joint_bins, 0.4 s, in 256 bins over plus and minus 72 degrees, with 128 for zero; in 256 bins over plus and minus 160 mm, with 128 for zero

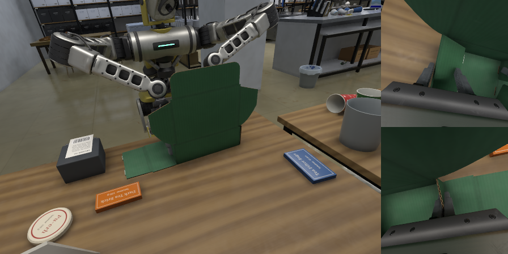R joints 104 29 -124 105 -110 55 -97, 497 -117 31, 39 1 -92, 3 -100 0, 2. L joints 110 31 -121 119 -114 63 -82, 453 102 78, 45 -2 -89, 3 -100 3, 50. Torso joints 332. Base. Camera 1047 -220 448, -82 26 -51, 35 94 -8

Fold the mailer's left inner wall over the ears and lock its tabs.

128 128 128 128 128 128 128 0 127 127 126 126 129 129 125 1 128 128 128 128
